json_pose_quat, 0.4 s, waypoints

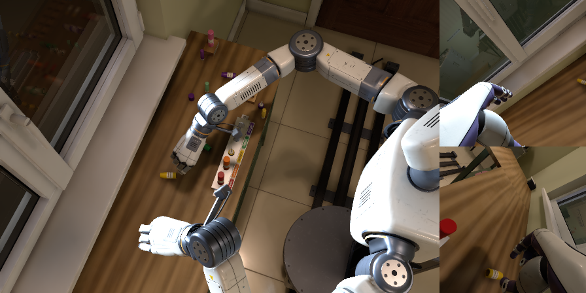R 645 28 869, 35 11 -93, 0 99 12, 22, tips 15 21 124, 15 73 126, 6 43 74, -10 40 66, -22 39 60. L 539 307 1172, 0 0 -100, -100 0 0, 96, tips 15 12 123, 21 -106 124, 4 -106 125, -13 -107 122, -28 -104 102. Base. Camera 380 467 2144, 13 -38 -92, -94 -33 1
{"right": {"position": [0.645, 0.028, 0.869], "rotation": [0.176, 0.009, 0.983, 0.060], "gripper": 0.022, "thumb": [0.015, 0.021, 0.124], "index": [0.015, 0.073, 0.126], "middle": [0.006, 0.043, 0.074], "ring": [-0.010, 0.040, 0.066], "little": [-0.022, 0.039, 0.060]}, "left": {"position": [0.539, 0.307, 1.172], "rotation": [0.000, -0.707, 0.707, 0.000], "gripper": 0.096, "thumb": [0.015, 0.012, 0.123], "index": [0.021, -0.106, 0.124], "middle": [0.004, -0.106, 0.125], "ring": [-0.013, -0.107, 0.122], "little": [-0.028, -0.104, 0.102]}, "base": [0.000, 0.000, 0.000]}

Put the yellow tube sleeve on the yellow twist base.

{"right": {"position": [0.694, 0.049, 0.820], "rotation": [0.295, -0.150, 0.942, 0.048], "index": [0.015, 0.073, 0.125], "middle": [0.006, 0.044, 0.075], "little": [-0.021, 0.039, 0.060]}, "left": {"position": [0.539, 0.307, 1.171]}}
